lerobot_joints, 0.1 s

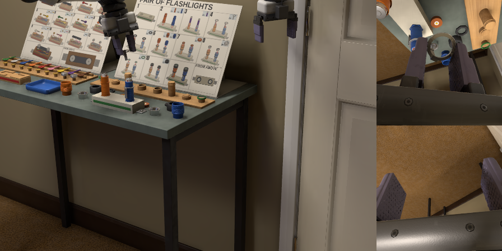R joints -48 3 0 132 0 -84 0, 103 -250 207, 0 -3 -100, 4 -100 3, 94. L joints 9 37 -56 107 42 -78 58, 272 159 163, -16 -17 -97, 11 -98 15, 29. Torso joints 761. Base. Camera -1505 541 609, 89 -29 -36, -31 -95 -1
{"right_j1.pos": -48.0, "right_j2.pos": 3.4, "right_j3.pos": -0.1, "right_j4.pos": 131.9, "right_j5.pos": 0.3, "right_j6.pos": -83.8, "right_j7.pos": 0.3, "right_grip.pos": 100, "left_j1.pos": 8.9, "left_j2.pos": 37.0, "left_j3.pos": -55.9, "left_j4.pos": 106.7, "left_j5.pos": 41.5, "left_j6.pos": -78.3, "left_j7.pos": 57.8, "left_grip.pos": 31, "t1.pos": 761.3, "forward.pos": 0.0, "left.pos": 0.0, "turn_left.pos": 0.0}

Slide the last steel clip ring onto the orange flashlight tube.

{"right_j1.pos": -48.0, "right_j2.pos": 3.4, "right_j3.pos": -0.1, "right_j4.pos": 131.9, "right_j5.pos": 0.3, "right_j6.pos": -83.8, "right_j7.pos": 0.3, "right_grip.pos": 100, "left_j1.pos": 7.4, "left_j2.pos": 45.5, "left_j3.pos": -58.1, "left_j4.pos": 109.6, "left_j5.pos": 40.0, "left_j6.pos": -69.6, "left_j7.pos": 43.4, "left_grip.pos": 1, "t1.pos": 761.2, "forward.pos": -0.1, "left.pos": 0.0, "turn_left.pos": 0.0}
